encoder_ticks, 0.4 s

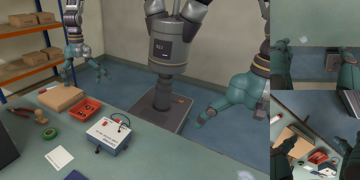R joints 18 53 8 94 -40 30 -115, 738 -266 839, 10 10 -99, -71 71 0, 159, tips 0 -93 232, 37 164 206, 0 94 235, -37 169 202. L joints 20 59 -9 51 -12 61 71, 823 563 934, 0 0 -100, 1 -100 0, 202, tips 0 120 232, 37 -117 235, 0 -117 235, -37 -117 235. Torso joints 179. Camera 1321 471 1347, -72 -44 -54, -53 85 2
2252,2650,2141,3120,1588,2390,745,159,0,-93,232,37,164,206,0,94,235,-37,169,202,2281,2724,1946,2633,1911,2742,2856,202,0,120,232,37,-117,235,0,-117,235,-37,-117,235,179

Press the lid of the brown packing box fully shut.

2252,2661,2136,3117,1583,2381,749,159,0,-93,232,37,164,206,0,93,235,-37,169,202,2281,2726,1946,2631,1911,2743,2856,202,0,119,232,37,-117,234,0,-117,234,-37,-117,234,179
